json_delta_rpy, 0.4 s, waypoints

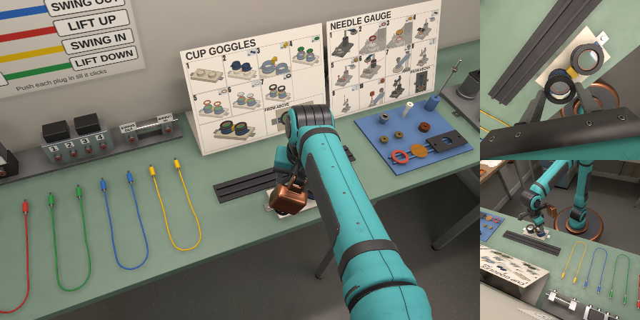R 558 -108 80, 0 0 -100, -48 -88 0, 58. Camera 152 186 821, 56 -21 -80, -30 -95 3

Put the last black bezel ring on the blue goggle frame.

{"arm": {"position": {"x": 0.5, "y": 1.1, "z": -8.0}, "grip": 0.44}}
